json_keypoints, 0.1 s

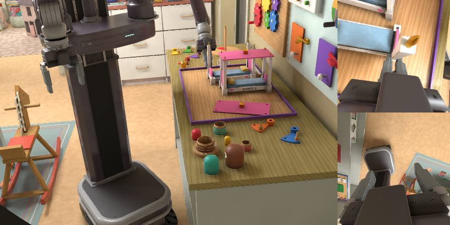R 322 -257 254, 0 0 -100, 0 -100 0, 94. L 88 511 75, 52 -27 -81, -46 -89 0, 11. Base. Camera 1413 -531 667, -77 46 -45, 54 84 -7
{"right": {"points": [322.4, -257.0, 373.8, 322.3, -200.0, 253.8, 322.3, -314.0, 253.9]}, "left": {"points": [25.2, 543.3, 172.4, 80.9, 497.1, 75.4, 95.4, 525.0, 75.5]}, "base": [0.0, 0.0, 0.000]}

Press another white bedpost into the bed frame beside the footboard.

{"right": {"points": [322.3, -257.0, 373.9, 322.2, -200.0, 253.9, 322.2, -314.0, 253.9]}, "left": {"points": [25.1, 543.0, 168.5, 83.4, 502.0, 71.5, 92.6, 519.8, 71.5]}}
